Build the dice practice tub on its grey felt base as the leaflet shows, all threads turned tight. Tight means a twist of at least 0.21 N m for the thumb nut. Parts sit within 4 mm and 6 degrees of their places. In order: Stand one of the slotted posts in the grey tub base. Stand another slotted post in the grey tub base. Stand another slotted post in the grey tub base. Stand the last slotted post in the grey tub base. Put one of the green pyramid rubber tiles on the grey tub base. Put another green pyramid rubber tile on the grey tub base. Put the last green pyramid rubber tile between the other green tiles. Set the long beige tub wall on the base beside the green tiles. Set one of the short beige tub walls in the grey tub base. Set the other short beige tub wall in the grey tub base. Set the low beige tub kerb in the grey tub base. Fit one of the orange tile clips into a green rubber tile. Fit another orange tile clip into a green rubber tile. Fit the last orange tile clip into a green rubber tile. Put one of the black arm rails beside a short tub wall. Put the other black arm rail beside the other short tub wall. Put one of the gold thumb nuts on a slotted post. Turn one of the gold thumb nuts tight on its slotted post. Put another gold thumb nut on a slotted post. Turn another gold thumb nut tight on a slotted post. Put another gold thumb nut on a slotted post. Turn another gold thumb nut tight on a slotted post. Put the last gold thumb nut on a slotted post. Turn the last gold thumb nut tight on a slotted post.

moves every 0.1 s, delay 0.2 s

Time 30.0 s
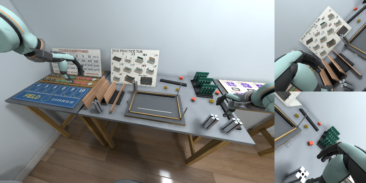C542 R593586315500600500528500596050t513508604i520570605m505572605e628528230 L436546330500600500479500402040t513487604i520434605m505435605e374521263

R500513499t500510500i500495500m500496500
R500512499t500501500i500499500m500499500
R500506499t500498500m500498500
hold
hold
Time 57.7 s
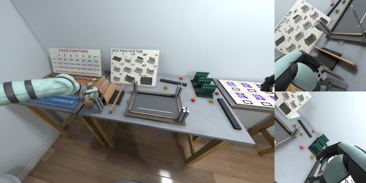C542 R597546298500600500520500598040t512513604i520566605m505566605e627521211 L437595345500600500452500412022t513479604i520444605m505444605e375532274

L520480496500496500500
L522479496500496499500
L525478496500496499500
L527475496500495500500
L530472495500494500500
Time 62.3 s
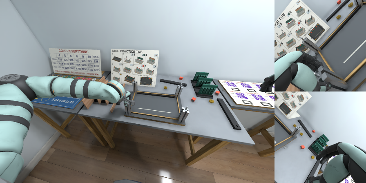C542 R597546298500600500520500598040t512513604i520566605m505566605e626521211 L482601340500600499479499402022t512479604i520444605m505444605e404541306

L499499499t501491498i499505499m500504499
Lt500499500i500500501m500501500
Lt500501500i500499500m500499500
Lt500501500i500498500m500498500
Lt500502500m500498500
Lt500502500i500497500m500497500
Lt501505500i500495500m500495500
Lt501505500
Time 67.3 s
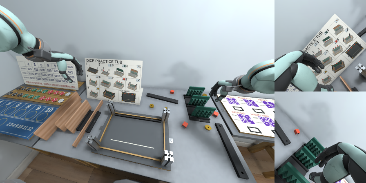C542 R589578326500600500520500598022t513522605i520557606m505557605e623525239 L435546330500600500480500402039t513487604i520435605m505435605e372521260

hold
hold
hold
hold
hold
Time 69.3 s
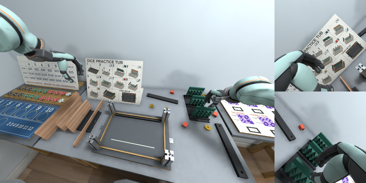C542 R589591328500600500520500598022t513522605i520557606m505557605e625531244 L435546331500600500480500402039t513487604i520435605m505435605e374521263

R501516500t500502500i500497500m500497500
R500514500t500505499i500497499m500499499
R500510499t500502500i500498500m500498500
R500505498t500503500i500498500m500499500
R500501499t500506498i500497499m500497499
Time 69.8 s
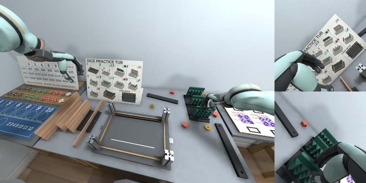C542 R590600328500600500520500598017t513525604i520554605m505555605e625535245 L435546331500600500480500402039t513487604i520435605m505435605e374521262

Rt500499500i500501500m500499500
R500498499t500501500i500498500m500498500
Rt500501501i500497501m500497501
hold
Rt500504500i500495500m500496500
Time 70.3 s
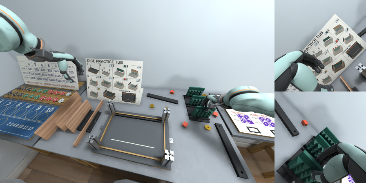C542 R590601328500600500520500598014t513527604i520553605m505553605e625535245 L435546331500600500480500402039t513487604i520435605m505435605e374521263

Rt500504500i500494500m500495500
Rt500504500i500494500m500495500
Rt500499500i500499499m500495500
Rt500503499i499497499m500499499
Rt501508497i499496498m500499498
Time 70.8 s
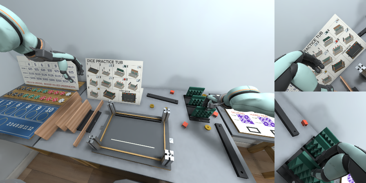C542 R590601328500600500520500598005t513529605i521547606m505547606e625535245 L435546331500600500480500402039t513487604i520435605m505435605e374521263

Rt501513496i499494498m500498498
Rt501513496m500496498
hold
Rt501511496i498493497
hold
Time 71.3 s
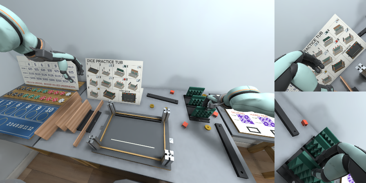C542 R590601328500600500520500598004t513531604i520546606m505547605e625535245 L435546331500600500480500402039t513487604i520435605m505435605e374521262

hold
R500492499
R500484499
R498475499
R495467498
R486461498
R476458498e492480507
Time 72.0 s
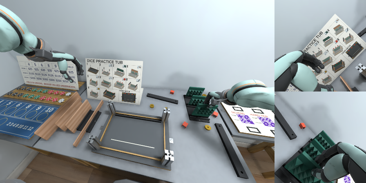C542 R589593328500600500520500598004t513531604i520546605m505547605e625533244 L435546331500600500480500402039t513487604i520435605m505435605e374521262

R467462497500500499500e488480514
R461467497
R456472496
R453474496
R452476496
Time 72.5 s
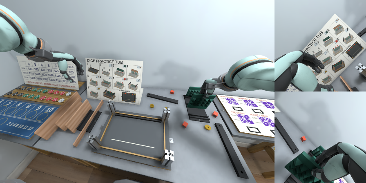C542 R573573327501600500520500598004t513531604i520546605m505547605e621523249 L435546331500600500480500402039t513487604i520435605m505435605e374521263

R451477496
R451477496
R452477496
R456479496
R460482496
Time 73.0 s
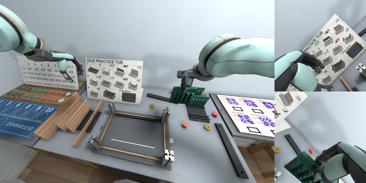C542 R546561326501600500520500598004t513531604i520546605m505547605e607513262 L435546331500600500480500402039t513487604i520435605m505435605e374521262

R461487496
R462494496
R468508496i499494499
R476522497
R487534498
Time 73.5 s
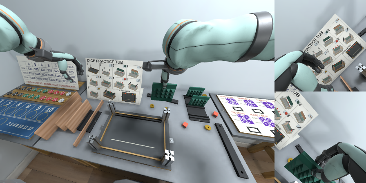C542 R523555324501600500520500598004t513531604i520546605m505547605e589504271 L435546331500600500480500402039t513487604i520435605m505435605e374521262

R496542499
R501547499
R502547499
R501542498
R501534498
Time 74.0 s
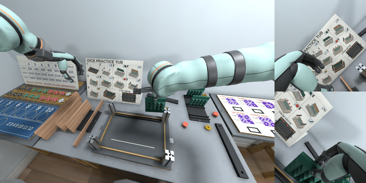C542 R518578324501600500520500598004t513531604i521546606m505548605e583512279 L435546331500600500480500402039t513487604i520435605m505435605e374521262

R501524498
R501516498
R501507499
R501500499
hold
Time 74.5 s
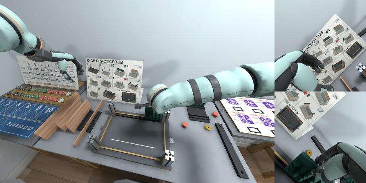C542 R518593324501600500520500598004t513531604i521546606m505548605e582523284 L435546331500600500480500402039t513487604i520435605m505435605e374521262

hold
Rt503511497i498493497m499495498
hold
hold
R502498499
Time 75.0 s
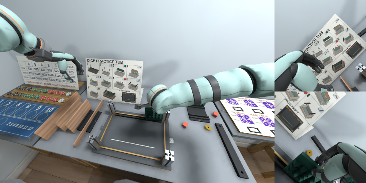C542 R518594324501600500520500598004t513531604i521546606m505547605e582523284 L435546331500600500480500402039t513487604i520435605m505435605e374521262

hold
hold
hold
R502500499501502501500
R503501499502503501500
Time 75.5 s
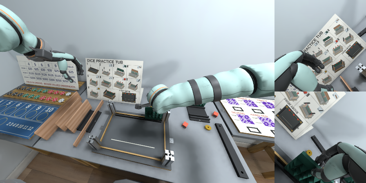C542 R518593324500600500520500598004t513530605i521546606m505547605e582523284 L435546331500600500480500402039t513487604i520435605m505435605e374521262

R503502499
R503503498501502500500
R502504498
R501505499
R501505499
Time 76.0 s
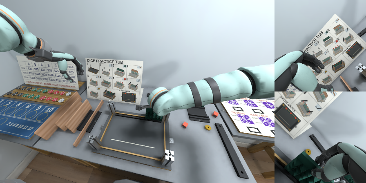C542 R519595324500600503524498597004t513530605i521546606m505547605e582524284 L435546331500600500480500402039t513487604i520435605m505435605e374521262

R501504498
hold
hold
R501499499
Rt501511496
hold
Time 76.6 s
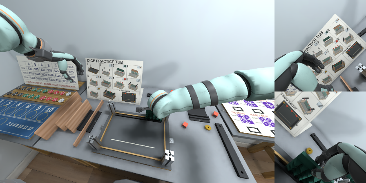C542 R519598324500600503524498597004t513530605i521546606m505547605e582526285 L435546331500600500480500402039t513487604i520435605m505435605e374521262

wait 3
R500500499
hold
R501499498
hold
Rt501506498i499497499m500498499
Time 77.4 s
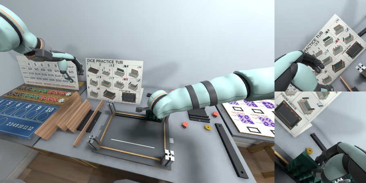C542 R519598325500600503524497597003t513530604i521546606m505547605e581526285 L435546331500600500480500402039t513487604i520435605m505435605e374521262

Rt499500500i500499500m500499500
Rt500499500i500501500m500501500
Rt500498500i500502500m500502500
Rt500498500i500503500m500503500
Rt500498500i500503500m500503500
Rt500496500i500507500m500505500
Rt500497500
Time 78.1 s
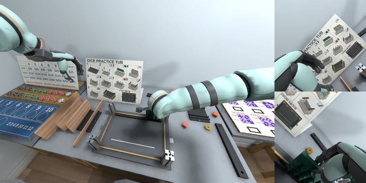C542 R519598324500600502524498597008t512528605i521548606m505549605e582526285 L435546331500600500480500402039t513487604i520435605m505435605e374521262

Ri499504499
hold
Rm501501500
hold
R501496499
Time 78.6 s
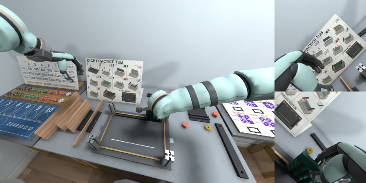C542 R519598324500600503524498597017t512525605i520554605m505554605e582526285 L435546331500600500480500402039t513487604i520435605m505435605e374521262

R501489499
R501480499
R503472499
R511469502t500497500i500502500m500502500
R522469506
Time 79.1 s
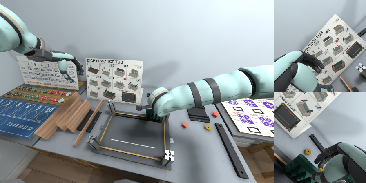C542 R520594324500600503524498597017t512525605i520554605m506554605e582523284 L435546331500600500480500402039t513487604i520435605m505435605e374521262

R531476509500499501500
R538486511
R542494513500499500500
R542499514
R544502514
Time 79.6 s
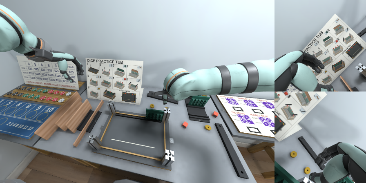C542 R532581329499600502523498597022t512522605i520556605m506556605e595518276 L435546331500600500480500402039t513487604i520435605m505435605e374521263

R548504515
R550504515500499500500
R548504514
R542504513
R535503511500500499500
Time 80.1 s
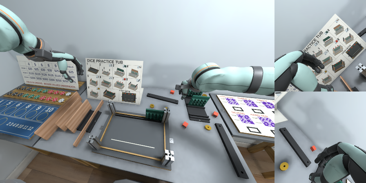C542 R560583338499600502521499598022t512522605i520556605m506556605e612526263 L435546331500600500480500402039t513487604i520435605m505435605e374521262

R528502508
R523501507500499500500
R522501506
R522502506
R522503506
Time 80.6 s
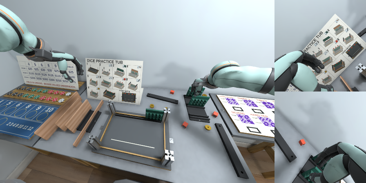C542 R578585344499600501520499598022t512522605i520556605m506556605e616529259 L435546331500600500480500402039t513487604i520435605m505435605e374521262

R522503506
R521504506
R520505506
R517507505500500500500
R511510503
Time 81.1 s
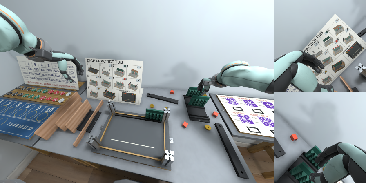C542 R590588347499600501520499598022t512522605i520556605m506556605e618532257 L435546331500600500480500402039t513487604i520435605m505435605e374521262

R505508501
hold
hold
hold
hold
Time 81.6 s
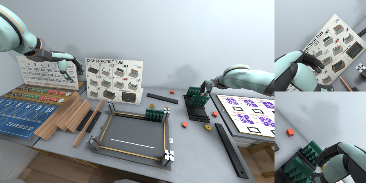C542 R594592349499600501520500598022t512522605i520556605m506556605e618534258 L435546331500600500480500402039t513487604i520435605m505435605e374521262

hold
hold
R499498499
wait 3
R500503499
R500508498500499499500e498500503
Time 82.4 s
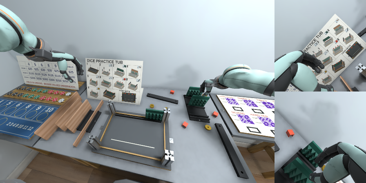C542 R594592349499600501520499598022t512522605i520556605m506556605e618534258 L435546331500600500480500402039t513487604i520435605m505435605e374521262

R501513498e498503504
R501515499t501503500i500498500m500498500
R501514499499500500500t501505499i500499500
R500511498t501509498i500498500m499496499
Rt500501500i500501500m500499500
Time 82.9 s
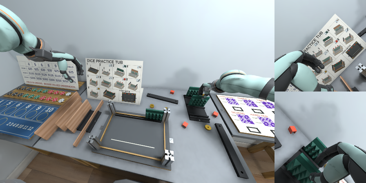C542 R594599349500600500519500598019t513524605i520555605m506555605e618536259 L435546331500600500480500402039t513487604i520435605m505435605e374521262

R500500499t500503499i500499499m500498499
Rt500497501i500499500m500501500
Rt500502500i500497500m500496500
Rt500502501
Ri500497500
Rt500503500i500496500m500495500
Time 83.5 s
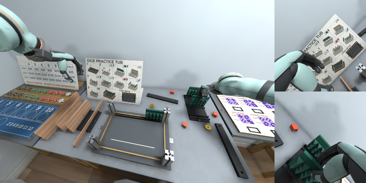C542 R594601349500600500519500598012t513528604i520553605m505551605e618537259 L435546331500600500480500402039t513487604i520435605m505435605e374521262

Rt500504500
Rt499504500i500496500m500495500
Rt500499500i500496500m500501500
hold
Rt500503499i501500500m500498499
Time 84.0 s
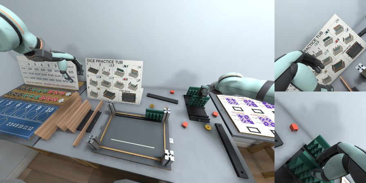C542 R594601349500600500519500598006t513530605i520548605m506548606e618537259 L435546331500600500480500402039t513487604i520435605m505435605e374521262

Rt500509498i500500499m500496499
Rt501513497i499498499m499494498
Rt501513496i499496498m499494497
Ri499495498m499493497
hold
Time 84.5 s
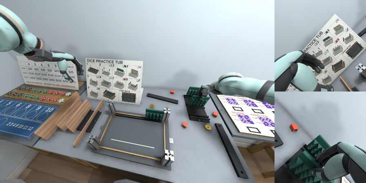C542 R594601349500600500519500598004t513531605i520548605m505548606e618537259 L435546331500600500480500402039t513487604i520435605m505435605e374521262

hold
R500493498
R499485498
R496477498
R491472498
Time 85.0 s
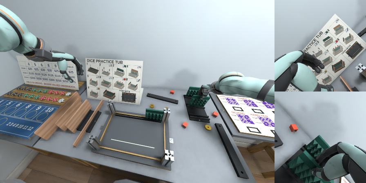C542 R594598349500600500519500598004t513532605i520548605m505547606e618536259 L435546331500600500480500402039t513487604i520435605m505435605e374521262

R481471497
R472474495
R467480494
R464485494
R462488494
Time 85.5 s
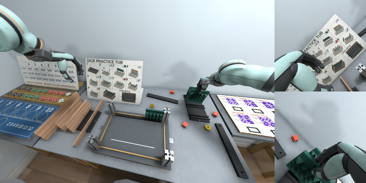C542 R584586347500600500519500598004t513532605i520548605m505547606e617531259 L435546331500600500480500402039t513487604i520435605m505435605e374521262

R460490494
R456491493e480490519
R452491492500500500500e476488520
R450490492
R449490492500500500500
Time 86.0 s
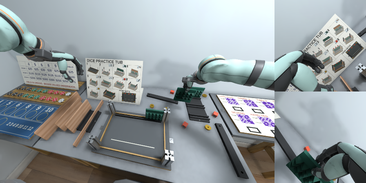C542 R558580344500600500519500598004t513532605i520548605m505547606e606524269 L435546331500600500480500402039t513487604i520435605m505435605e374521262

R449490492
R450490492
R451490492t500510497
R450490492
R450490492
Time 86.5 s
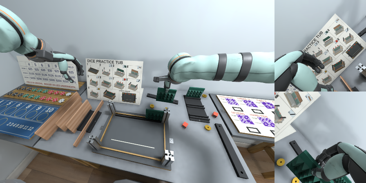C542 R530576341501600500520500598004t513532605i520548605m505547606e589518279 L435546331500600500480500402039t513487604i520435605m505435605e374521262

R450490492
R451490492
R452490492
R455491492
R458493492
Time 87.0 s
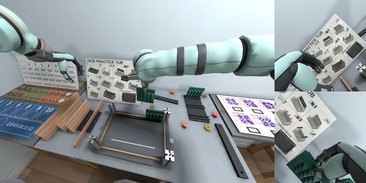C542 R505572338501600500520500598004t513531605i520548605m505547605e570514284 L435546331500600500480500402039t513487604i520435605m505435605e374521262

R460496493
R461500493
R465509494
R470518495
R481528496
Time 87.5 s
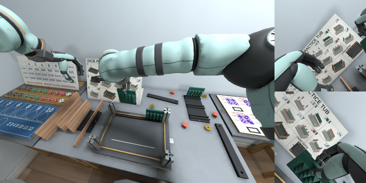C542 R481571335501600499520500598004t513531605i520548605m505547605e548514285 L435546331500600500480500402039t513487604i520435605m505435605e374521263

R491535497
R498534498
R501529498
R501522498
R501514498
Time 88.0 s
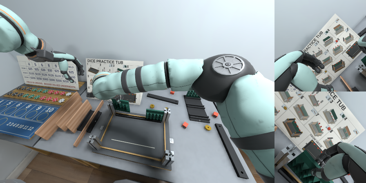C542 R473588334500600500519500598004t513531605i520548605m505547605e538523287 L435546331500600500480500402039t513487604i520435605m505435605e374521263

R501506499
R501500499t499511496i499496499m500493496
hold
hold
hold
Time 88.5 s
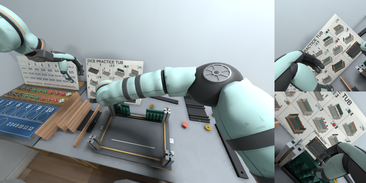C542 R473594334500600500519500598004t513531605i520548605m506547605e537528288 L435546331500600500480500402039t513487604i520435605m505435605e374521263

hold
hold
R502498499
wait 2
R501498498
hold
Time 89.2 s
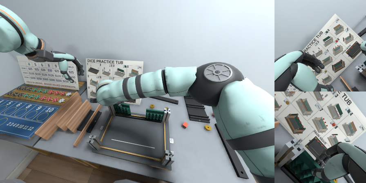C542 R474594334500600500519500598004t513531605i520548605m506547605e538528288 L435546331500600500480500402039t513487604i520435605m505435605e374521263

R500498499
R499499499499499500500
R498499499499497501500
R498499499499497502500
R499501499499498502500
